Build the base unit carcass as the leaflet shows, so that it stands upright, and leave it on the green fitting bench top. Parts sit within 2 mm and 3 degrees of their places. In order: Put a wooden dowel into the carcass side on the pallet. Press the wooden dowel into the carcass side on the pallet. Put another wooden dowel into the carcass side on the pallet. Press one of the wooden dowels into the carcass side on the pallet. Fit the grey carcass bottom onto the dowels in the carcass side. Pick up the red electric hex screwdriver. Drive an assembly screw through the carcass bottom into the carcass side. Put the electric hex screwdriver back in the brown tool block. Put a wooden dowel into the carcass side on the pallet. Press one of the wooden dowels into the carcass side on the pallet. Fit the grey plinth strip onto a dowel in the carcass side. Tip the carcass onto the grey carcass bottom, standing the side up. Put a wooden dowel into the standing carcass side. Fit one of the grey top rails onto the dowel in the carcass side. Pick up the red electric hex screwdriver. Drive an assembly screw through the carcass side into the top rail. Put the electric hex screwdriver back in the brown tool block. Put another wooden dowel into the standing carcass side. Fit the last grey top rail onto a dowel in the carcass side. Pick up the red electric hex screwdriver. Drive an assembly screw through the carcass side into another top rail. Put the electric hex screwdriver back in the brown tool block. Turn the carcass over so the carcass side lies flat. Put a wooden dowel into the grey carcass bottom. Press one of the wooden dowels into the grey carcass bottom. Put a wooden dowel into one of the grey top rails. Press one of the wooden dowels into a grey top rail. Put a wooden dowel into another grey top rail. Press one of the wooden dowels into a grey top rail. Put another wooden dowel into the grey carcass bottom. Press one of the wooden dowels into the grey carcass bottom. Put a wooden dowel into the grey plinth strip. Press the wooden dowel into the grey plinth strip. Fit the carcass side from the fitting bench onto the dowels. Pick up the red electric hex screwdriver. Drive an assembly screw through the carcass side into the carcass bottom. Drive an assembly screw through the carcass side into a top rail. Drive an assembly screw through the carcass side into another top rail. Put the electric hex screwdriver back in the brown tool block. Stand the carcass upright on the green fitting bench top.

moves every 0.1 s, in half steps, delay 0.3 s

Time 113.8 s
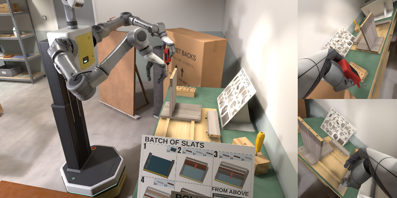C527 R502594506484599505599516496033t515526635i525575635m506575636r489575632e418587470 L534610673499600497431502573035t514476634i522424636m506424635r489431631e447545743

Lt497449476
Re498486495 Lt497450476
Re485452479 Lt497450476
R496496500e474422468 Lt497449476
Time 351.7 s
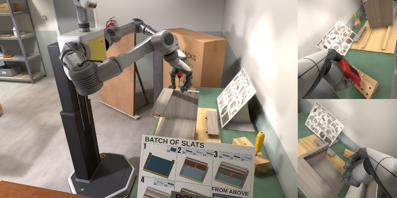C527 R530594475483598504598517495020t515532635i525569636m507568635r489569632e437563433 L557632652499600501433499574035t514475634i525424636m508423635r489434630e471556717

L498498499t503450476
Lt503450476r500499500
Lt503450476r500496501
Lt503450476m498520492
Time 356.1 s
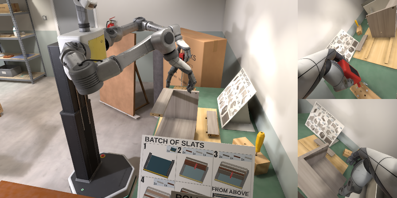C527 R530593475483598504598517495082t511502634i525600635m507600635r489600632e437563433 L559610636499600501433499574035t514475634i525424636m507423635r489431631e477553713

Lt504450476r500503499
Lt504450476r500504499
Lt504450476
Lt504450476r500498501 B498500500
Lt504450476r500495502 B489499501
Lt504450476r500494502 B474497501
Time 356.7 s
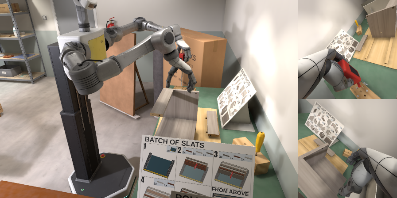C527 R530593475483598504598517495082t511502634i525600635m507600635r489600632e437563433 L559610636499600501433499574035t514475634i525424636m507423635r489436629e477554713

Lt504450476r500498500 B461496502
Lt504450476r500502499 B451495503
Lt504450476r500505498 B444494503
Lt504450476r500506498 B442494502
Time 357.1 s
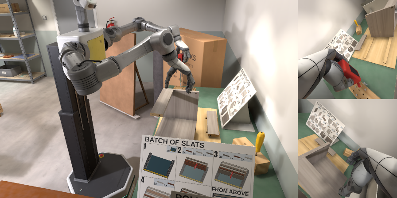C527 R525594476482598504598518496082t511502634i525600635m507600635r489600632e427563434 L553612637498600501433498574035t514475634i525424636m507423635r489431631e466553715

Lt504450476r500501500 B446494502
Lt504450476r500498501 B453495503
R508504497 Lt504450476r500495502 B463496502
Lt504450476 B476498501
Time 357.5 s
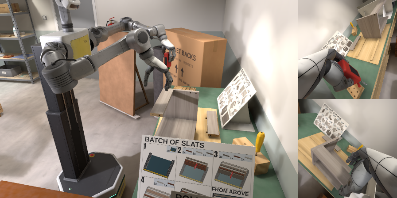C527 R498592480483599504599517496082t511502634i525600635m507600635r489600632e404563437 L525610642499600501432499573035t514475634i525424636m507423635r489436629e441554718

Lt504450476r500499500
Lt504450476r500501499
Lt504450476r500502499
Lt504450476r500503499
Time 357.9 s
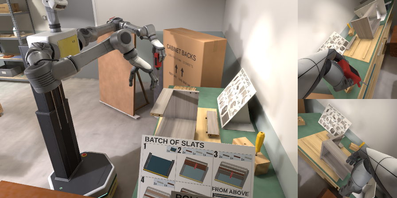C527 R485593482483599504599517497082t511502634i525600635m507600635r489600632e394563439 L512610644499600501431499573035t514475634i525424636m507423635r489432631e430554720

Lt504450476r500504499
Lt504450476r500501500
Lt504450476r500498501
Lt504450476r500495502
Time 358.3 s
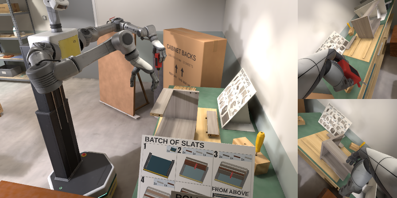C527 R488594482483598504598518497082t511502634i525600635m507600635r489600632e394563439 L514611644498600501432498573035t514475634i525424636m507423635r489434630e429553720

Lt504450476
Lt504450476r500498500
R500500500501502498500 L496492494t504450476r500501499
R514506497505508493500 L497484473500496500500t504450476r500503499
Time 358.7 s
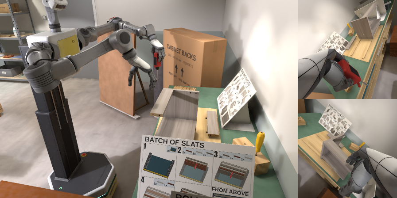C527 R486593482483598504598517497082t511502634i525600635m507600635r489600632e394563439 L512610644499600501432499573035t514475634i525424636m507423635r488432631e430554720

R536518495508514490500 L502476445500492500500t504450476r500506498
R559530493510518485500 L510470420501490498500t504450476r500504499
R569536493512522481500 L513466406501490498500t504450476r500498501
R567536494512524481500 L512462404500488500500t504450476r500494502
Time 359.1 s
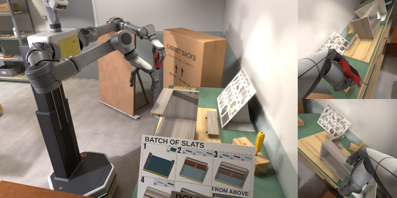C527 R489594482486599507599514493082t511502634i525600635m507600635r489600632e396565440 L513609640498600501430498571035t514475634i525424636m507423635r488433630e433555718

R555528496511522483500 L509460405500488500500t504450476
R538520495507516488500 L507460404499488497500t504450476r500499500
R524510499505510491500 L507460404499488497500t504450476r500504499e561498425
R510504502 L509462405501488498500t504450476r500505498
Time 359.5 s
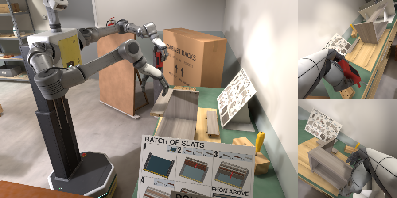C527 R505602481499599517597504478082t511502634i525600635m507600635r489600632e401574443 L517602620498600501424498565035t514475634i525424636m507423635r488432631e447558706

L510462403501488498500t504450476r500503499
L512460402499488497500t504450476r500497501
L510462403499488497500t504450476r500497501
L509462405499488497500t504450476
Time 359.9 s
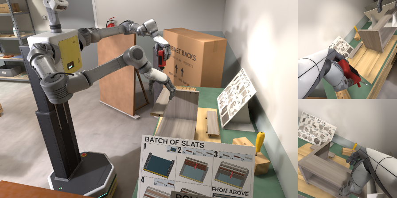C527 R510605481505598520596501472082t511502634i525600635m507600635r489600632e402577445 L519595599499600501418498557035t514475634i525424636m507423635r488435630e459557689

L510462407498488499500t504450476r500501500
L510462407500488500500t504450476r500502499
L510462407501488498500t504450476e523476395
L509464411499488497500t504450476r500499500e516474399
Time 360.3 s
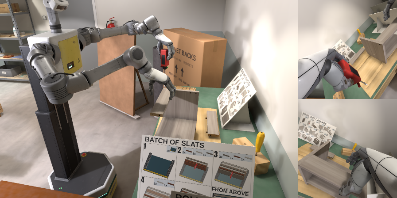C527 R510605481505598520596500472082t511502634i525600635m507600635r489600632e402577445 L523587577499600501413499549035t514475634i525424636m507423635r488432631e468554669

R497498501 L508468424499490497500t504450476r500501500
L506476445499494497500t504450476
L504482467499496497500t504450476
L500490489t504450476r500498501
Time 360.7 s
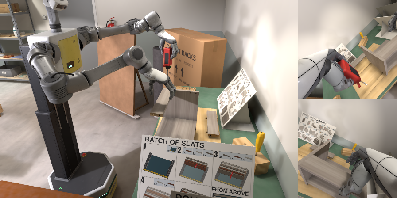C527 R510605481505598520596500472082t511502634i525600635m507600635r489600632e402577445 L526580557499600501409498541035t514475634i525424636m507423635r488433630e472549647

Lt504450476m498520492r500497501
Lt504450476r500497501
Lt504450476r500499500
Lt504450476r500501499
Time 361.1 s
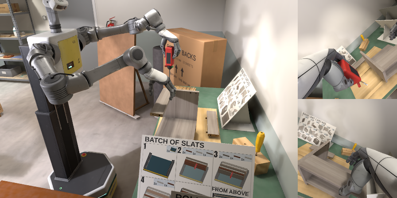C527 R511605481505598520596500472082t511502634i525600635m507600635r489600632e402577445 L527577550499600501408499539035t514475634i525424636m507423635r488434630e472547642

Lt504450476r500502499
R496496505 L496496505t504450476r500503499
L497496507t504450476r500504499
Lt504450476r500501500
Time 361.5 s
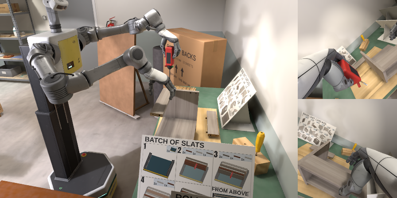C527 R511605481505598520596500472082t511502634i525600635m507600635r489600632e402577445 L527577550500600501408499539035t514475634i525424636m506423635r488433630e472548642

Lt504450476r500498501
Lt504450476r500495502
Lt504450476r500496501
R498512506 Lt504450476r500498500
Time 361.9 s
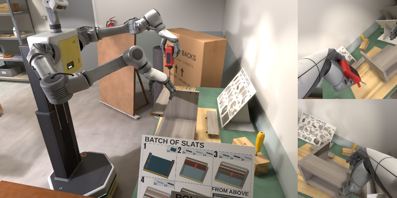C527 R510604481505598520596500472082t511502634i525600635m507600635r489600632e402577445 L527577550500600500408499539035t514475634i525424636m506423635r488435630e472548643

R500534511 Lt504450476r500502499
R501546513 Lt504450476r500505498
R501542513e503520508 Lt504450476r500506498
R500536511 Lt504450476r500502500
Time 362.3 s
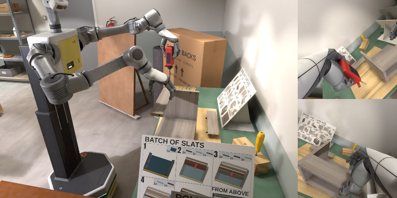C527 R510607482505598520596500472082t511502634i525600635m507600635r489600632e402579445 L527577550500600501408499539035t514475634i525424636m506423635r488431631e472548642

R498528510 Lt504450476r500498501
R497518507 Lt504450476r500495502
L497494503t504450476r500495502
Lt504450476r500498501
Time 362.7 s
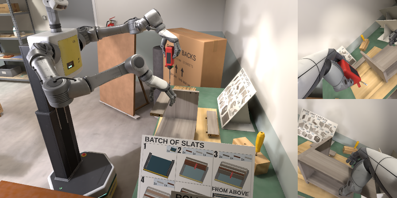C527 R511616484505598520596501472082t511502634i525600635m507600635r489600632e402583446 L527577550500600500408499539035t514475634i525424636m506423635r488436630e472547643

Lt504450476
Lt503450476
Lt503450476
Lt503450476
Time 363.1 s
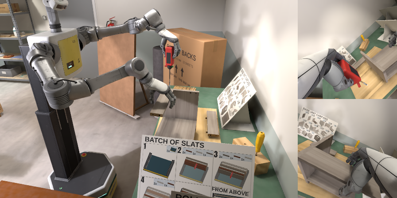C527 R511618484505598520596500472082t511502634i525600635m507600635r489600632e402584446 L527577550500600501408499539035t514475634i525424636m506423635r488432631e472547642

R498496506 Lt503450476r500499500
Lt503450476
Lt503450476r500500499
Lt503450476r500502499
Lt503450476r500504499
Rt500501500i500498500m500498500r500499500 Lt503450476r500506498
Rt501504500i500495500m500495500r500496500 Lt503450476r500502500
Lt503450476r500496501
Rt501504500i500495500m500495500r500496500 Lt503450476r500494502
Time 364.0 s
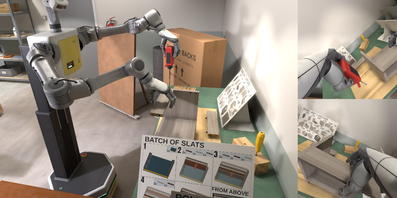C527 R511618484505598520596500472082t511502634i525600635m507600635r489600632e402584446 L527577550500600501408499539035t514475634i525424636m506423635r488434630e472547642

Rt501504500i500495500m500495500r500496500 Lt503450476
Rt501504500i500495500m500495500r500496500 Lt503450476r500503499
Rt501504500i500495500m500495500r500496500 Lt503450476r500505498
Rt501504500i500495500m500495500r500496500 Lt503450476
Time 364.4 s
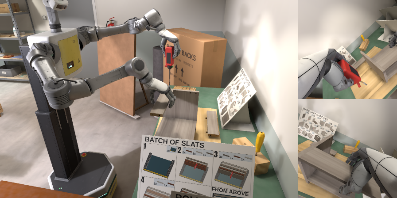C527 R511618484505598520596500472072t511506634i525594635m507594635r489596632e402584446 L527577550500600501408499539035t514475634i525424636m506423635r488431631e472547642

Rt501505500i500495500m500495500r500496500 Lt503450476r501500500
Rt501505500i500501500m500499500r500495500 Lt503450476
Rt501504500i500501500r500495500 Lt503450476
Rt500501500i500499500m500499500r500495500 Lt503450476
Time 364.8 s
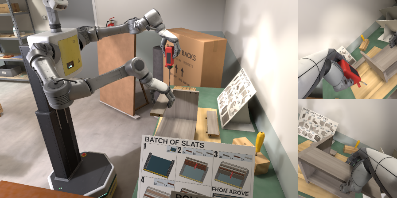C527 R511618484505598520596500472061t512511634i525588635m507589636r489591632e402584446 L527577550500600501408499539035t514475634i525424636m506423635r488435629e472547642

Rt501522497i499486499m499491499r500497499 Lt503450476
Rt504542488i498474495m499485496r500494499 Lt503450476
Rt506554480i498468492m499482495r500491498 Lt503450476
Rt506553480 Lt503450476
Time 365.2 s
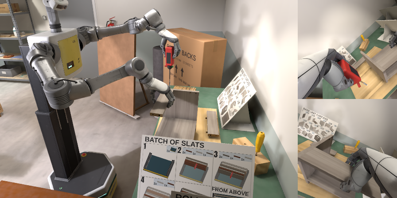C527 R511618484505598520596500472058t513514634i525588636m507588636r489587632e402584446 L527577550500600501408499539035t514475634i525424636m506423635r489434630e472547642

Rt506554479i498467491m500480495 Lt503450476
Rt506554478 Lt503450476
Rt506554478 Lt503450476
Rt506554478 L499496508497498501500t503450476r499499500
Rt506554478 L503498525485498505500t503450476
Rt506554478 L511500545473500509500t503450476
